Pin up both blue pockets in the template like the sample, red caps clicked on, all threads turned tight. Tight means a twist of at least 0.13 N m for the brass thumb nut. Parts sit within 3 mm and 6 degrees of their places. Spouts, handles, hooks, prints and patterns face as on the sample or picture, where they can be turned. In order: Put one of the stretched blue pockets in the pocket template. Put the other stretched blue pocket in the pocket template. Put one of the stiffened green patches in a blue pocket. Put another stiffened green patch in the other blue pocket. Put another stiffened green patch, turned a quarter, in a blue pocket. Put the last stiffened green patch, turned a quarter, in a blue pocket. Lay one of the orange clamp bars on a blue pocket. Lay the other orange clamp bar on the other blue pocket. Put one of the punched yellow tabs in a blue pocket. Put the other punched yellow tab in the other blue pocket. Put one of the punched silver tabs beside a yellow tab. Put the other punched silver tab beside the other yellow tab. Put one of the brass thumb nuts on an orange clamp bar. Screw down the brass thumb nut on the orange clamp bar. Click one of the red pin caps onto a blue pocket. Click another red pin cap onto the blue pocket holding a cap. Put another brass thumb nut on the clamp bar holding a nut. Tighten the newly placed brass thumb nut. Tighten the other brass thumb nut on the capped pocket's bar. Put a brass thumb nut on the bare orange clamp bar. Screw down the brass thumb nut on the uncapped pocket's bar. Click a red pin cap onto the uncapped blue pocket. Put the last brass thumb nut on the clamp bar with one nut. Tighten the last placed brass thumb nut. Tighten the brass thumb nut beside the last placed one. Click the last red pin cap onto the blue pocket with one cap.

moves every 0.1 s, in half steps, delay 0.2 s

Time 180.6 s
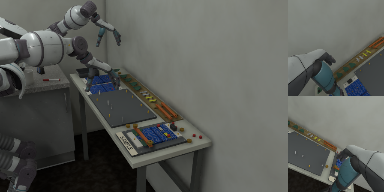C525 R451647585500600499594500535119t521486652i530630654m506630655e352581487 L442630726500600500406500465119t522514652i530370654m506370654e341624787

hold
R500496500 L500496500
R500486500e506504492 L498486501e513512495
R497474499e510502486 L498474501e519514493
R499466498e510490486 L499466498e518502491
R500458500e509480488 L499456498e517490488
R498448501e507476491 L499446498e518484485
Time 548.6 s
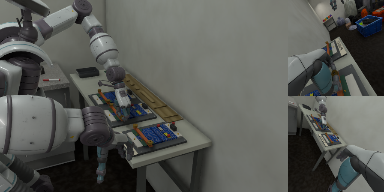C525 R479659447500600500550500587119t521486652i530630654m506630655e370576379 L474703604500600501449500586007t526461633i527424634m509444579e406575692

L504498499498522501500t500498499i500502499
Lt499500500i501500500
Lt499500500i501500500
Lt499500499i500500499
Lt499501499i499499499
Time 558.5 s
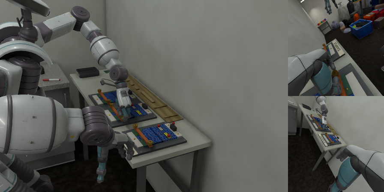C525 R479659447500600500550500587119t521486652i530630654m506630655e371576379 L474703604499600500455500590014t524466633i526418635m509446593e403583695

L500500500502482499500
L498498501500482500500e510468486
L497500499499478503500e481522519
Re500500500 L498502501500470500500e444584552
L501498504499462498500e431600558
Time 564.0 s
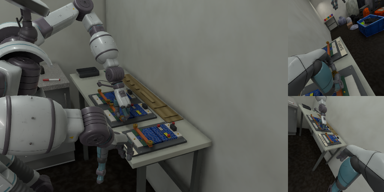C525 R479659447500600500550500587119t521486652i530630654m506630655e370576379 L473703604501600501445500584005t532460633i526425635m509444578e409569688

L508500506497538503500
hold
L512498504499506503500
hold
hold
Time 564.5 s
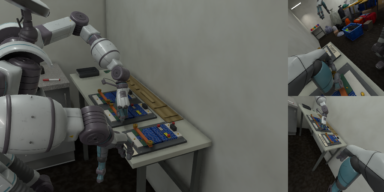C525 R479659447500600500550500587119t521486652i530630654m506630655e370576379 L473703604500600500472500596003t532458632i527426635m509444578e400592697

Lt497496499i501505498
Lt500501500i500501500
Li500499500
hold
Lt498501499i500500499
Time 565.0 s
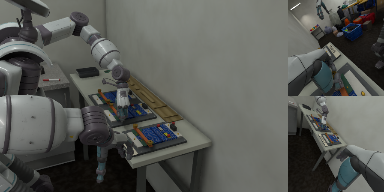C525 R479659447500600500550500587119t521486652i530630654m506630655e370576379 L473703604500600500473500596004t534459632i527425635m509444578e400592697

Li500500499
Lt497504500i499496499m500500501
Lt494509501i499491499m500501506
Lt492510501i499491499m500500507
Lt493506501i499495500m500500507
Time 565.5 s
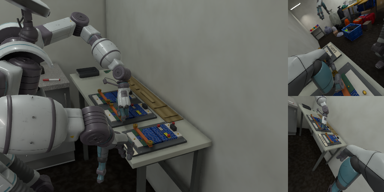C525 R479659447500600500550500587119t521486652i530630654m506630655e370576379 L474703604500600500473500596009t533462632i526422635m509444579e401593697

Lt496500501i500500501m500500507
Lt498497500m500501506
Lm500501505
hold
L500490500
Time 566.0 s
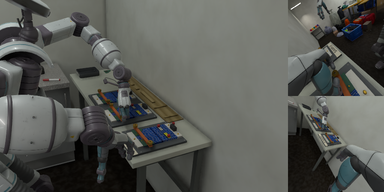C525 R479659447500600500550500587119t521486652i530630654m506630655e370576379 L474703604499600500473500596019t524470634i525415635m509445590e401593697

L500472500
L515464501499496498500t500498500i500504500
L539470501500488500500t500497500i500505500
L564482501500480500500t500497500i500505500e533482480
L585494500500476500500t500497500i500503500e544482474
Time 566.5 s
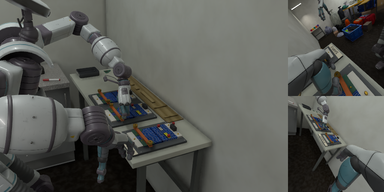C525 R479659447500600500550500587119t521486652i530630654m506630655e370576379 L475698604500600500472500596017t524468633i526416635m509446592e400591698

L596500502500472500500t500497500e551488469
L597500504499472498500t500499500e552488467
L595500505499472498500t500500499i500503499e551486465
L597496504501472497500t500501500i500500499e554482460
L598500501501472497500t500500499i500500499e558484454
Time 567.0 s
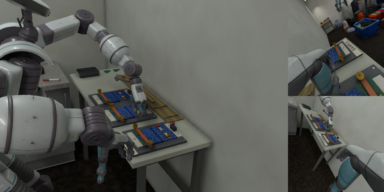C525 R479660447500600500550500587119t521486652i530630654m506630655e370576379 L497696605499600500451500587010t524464633i526421635m509446592e411587691

L598500501501472497500t500498500i500498500e559478450
L598500501501470497500i500499501e554476449
L597500504501470497500e558482443
L586500504501472497500e551480446
L567500504501472497500e541480454
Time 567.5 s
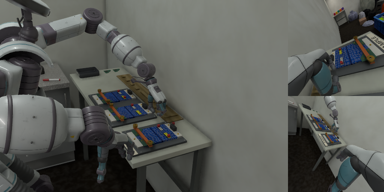C525 R479659447500600500550500587119t521486652i530630654m506630655e370576379 L523696606499600500430500572009t524463633i526421635m509446593e426584679

L554504502501476496500e529490467
L545512501501486497500e519524483
L539524501501494497500
L529540503
L518546502
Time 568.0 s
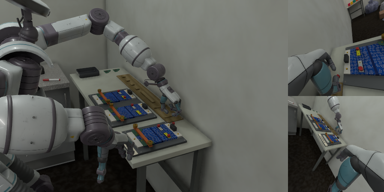C525 R479659447500600500550500587119t521486652i530630654m506630655e370576379 L541697607500600500417500555009t524462633i526421635m509446593e436584669

L509542501
L502528499
hold
hold
L500500500500500500500
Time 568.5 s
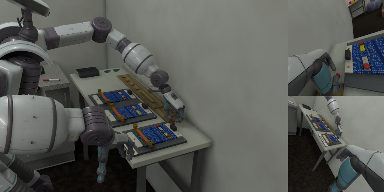C525 R479659447500600500550500587119t521486652i530630654m506630655e371576379 L545707607500600500416500554009t524462633i526421635m509446593e439594667

hold
L501500502
hold
L503504501
L504514501
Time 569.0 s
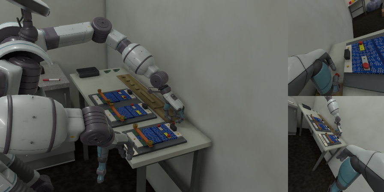C525 R479659447500600500550500587119t521486652i530630654m506630655e370576379 L545707607501600500416500554009t524462633i526421635m509446593e439594667

L504520501
L503518501
L502512499e501504497
L502506499499498498500e505502496
L502504499e503498497
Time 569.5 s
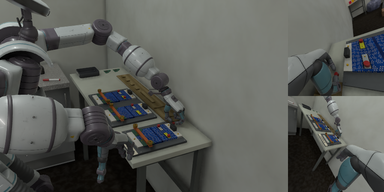C525 R479659447500600500550500587119t521486652i530630654m506630655e370576379 L546710608500600500416500554009t524462633i526421635m509446593e439597667

Le503498497
Lt500501501
L500502500
Lt500498501i500504500
Lt500496500i500505500
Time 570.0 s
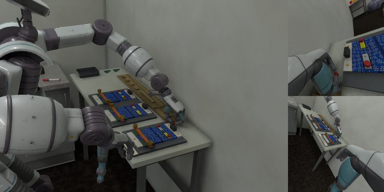C525 R479659447500600500550500587119t521486652i530630654m506630655e370576379 L547711607501600500416501554008t524462633i526421635m509446593e440597666

Lt500496500i501505500
Lt500497500i501505500
Lt500501500i500502500
Lt500501499i500501499m500500499
Lt500499499i500502498m500500496
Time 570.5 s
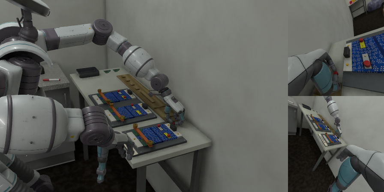C525 R479659447500600500550500587119t521486652i530630654m506630655e370576379 L547711607501600500416501554002t524459633i527426636m509446593e440597666

hold
Lt500497499i500503499m500500496
Lm500500496
Lm500500496
Lm500500496
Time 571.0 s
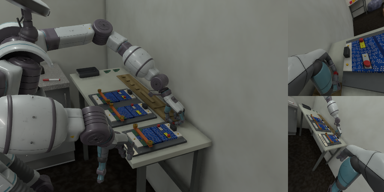C525 R479659447500600500550500587119t521486652i530630654m506630655e370576379 L546711607501600500416501554002t524459632i527427635m509446588e440597666

Lm500500497
hold
hold
L500482500
L498460501
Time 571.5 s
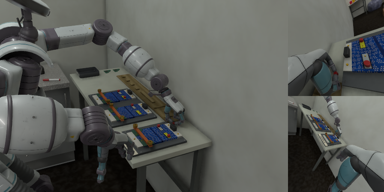C525 R479659447500600500550500587119t521486652i530630654m506630655e370576379 L547711607501600500416501554002t524459632i527428635m509446583e440597666

L486436507e479452520
L467428514e466438531
L441442525501496502500e452444544
L418468533499492503500e435476563
L409488536499490503500e422502574
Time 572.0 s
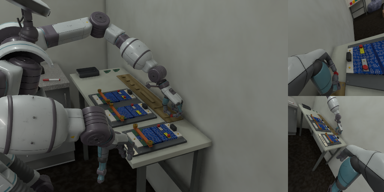C525 R479659447500600500550500587119t521486652i530630654m506630655e370576379 L542698609502600500415501553002t524459632i527428635m509446583e436587670

L408498539501490502500e415522577
L408502539501492502500e411532574
L408502539500492500500e416520562
L409500536500492500500
L415502534501492502500
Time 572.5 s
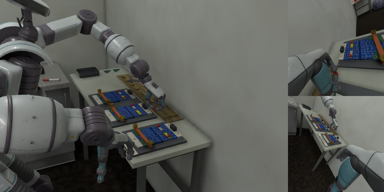C525 R479659447500600500550500587119t521486652i530630654m506630655e370576379 L517695619501600500411501546002t524459632i527428635m509446583e415587688

L429512527501494502500
L450520520501496502500
L474530511
L491534505
L498524501
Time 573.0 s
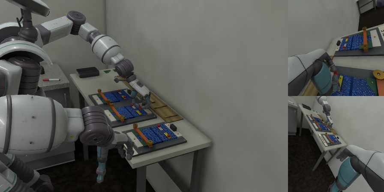C525 R479659447500600500550500587119t521486652i530630654m506630655e370576379 L498698626501600501409501540002t524459632i527428635m509446583e395591699

Lt501497500m500499499
hold
hold
L500500500504500505500e514484493
L501498497505500509500e523476488
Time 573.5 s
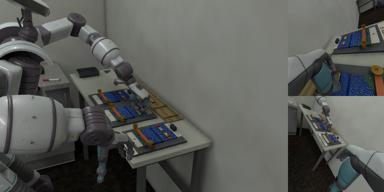C525 R479659447500600500550500587119t521486652i530630654m506630655e370576379 L498702626501600501409500541002t524459633i527428635m509445582e395594700

L503498497507498508500
L501500497507498508500
hold
Lt501497499
Lt500499499m500501501
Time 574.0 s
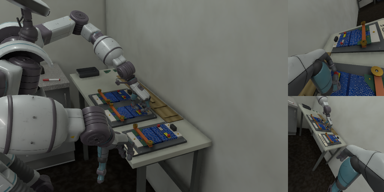C525 R479659447500600500550500587119t521486652i530630654m506630655e371576379 L498702626494600506408492540001t525458633i527428635m509445582e400590697

Li500502500m500501502
hold
L502498499505502502500m500500502
L502496499510502505500
L503496497515502507500
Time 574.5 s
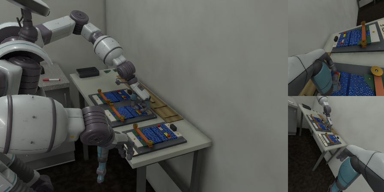C525 R479659447500600500550500587119t521486652i530630654m506630655e370576379 L498702626494600506409492540001t525458633i527429635m509446584e400590697

L501496497520502508500
L501496497517502507500e533472478
L501498497512502504500
hold
hold
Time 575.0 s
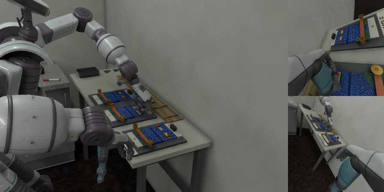C525 R479659447500600500550500587119t521486652i530630654m506630655e371576379 L498700626488597520410481540001t524458633i527429635m509445585e407585693

hold
hold
L501502502498500501500
L501504502496500499500
L501506502
